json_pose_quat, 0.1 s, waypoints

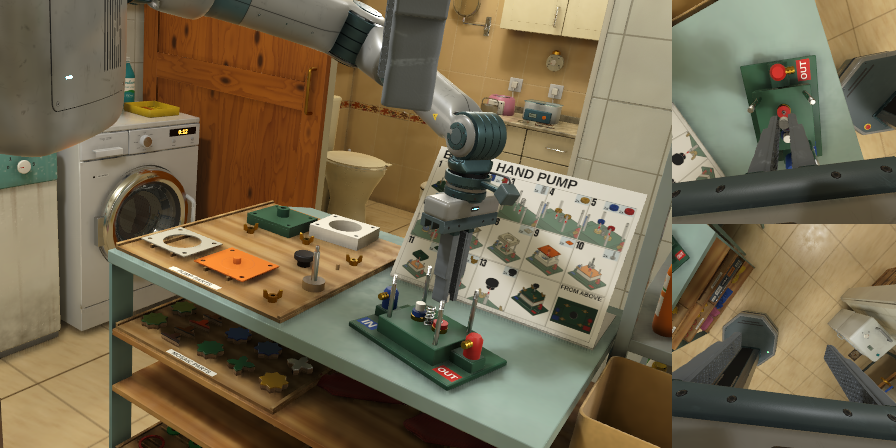R 436 -291 496, 0 0 -100, 0 -100 0, 128. L 591 273 110, -1 1 -100, -74 -68 0, 14. Camera 411 -687 530, -1 95 -32, 99 5 11
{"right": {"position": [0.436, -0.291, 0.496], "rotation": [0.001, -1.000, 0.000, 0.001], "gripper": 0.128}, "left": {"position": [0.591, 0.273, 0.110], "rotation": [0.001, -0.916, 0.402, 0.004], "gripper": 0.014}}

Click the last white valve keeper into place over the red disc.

{"right": {"position": [0.435, -0.289, 0.496]}, "left": {"position": [0.593, 0.272, 0.086], "rotation": [0.002, -0.916, 0.402, 0.000], "gripper": 0.000}}
